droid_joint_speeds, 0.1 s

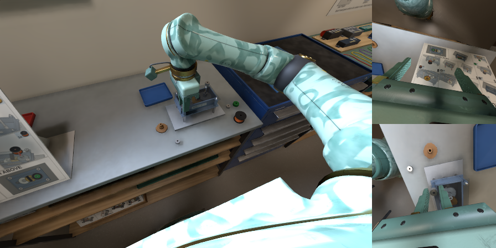R joints 83 33 -67 109 130 -135 -150, 473 -136 927, 0 0 -100, 100 3 0, 25. L joints 147 69 -108 115 164 -132 95, 402 337 1105, 0 -1 -100, 1 100 -1, 110. Torso joints 256. Base. Head -21 55. Camera 169 -26 1279, 53 -20 -82, -36 -93 0

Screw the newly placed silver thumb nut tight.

[0.34, 0.14, -0.45, 0.02, -0.19, 0.62, 1.84, 0.92, 0.00, 0.00, 0.00, 0.00, 0.00, 0.00, 0.00, 0.00, 0.000, 0.000, 0.000, 0.00, 0.00, 0.00]
